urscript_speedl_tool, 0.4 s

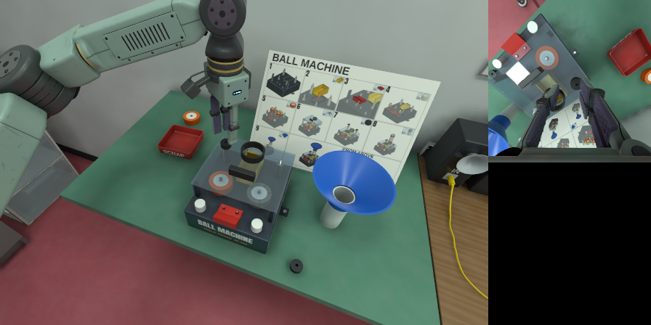R -27 366 422, 0 100 0, -52 0 86, 36. Base. Camera 556, 2 75 67, 100 -3 0

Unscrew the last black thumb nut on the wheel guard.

speedl(in_tool([-0.009, 0.035, -0.002, 0.00, -0.01, 0.19]), a=5)
rq_move(178)
set_base([0.000, 0.000, 0.000])
